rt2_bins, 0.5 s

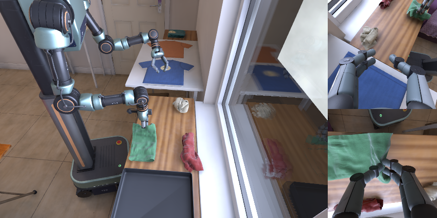R 360 -240 79, 4 13 -99, 21 97 14, 0, tips 0 -6 146, 12 7 147, -12 6 148. L 528 123 211, 11 -63 -77, -99 -16 0, 30, tips 0 24 146, 12 -23 147, -12 -23 147. Base. Camera 310 -978 846, 16 73 -66, 98 -20 1

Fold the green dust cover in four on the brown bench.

0 125 118 134 134 127 128 255 128 128 128 128 128 128 128 128 128 128 128 128 128 128 128 194 128 128 128 128 128 128 128 128 128 128 128 128
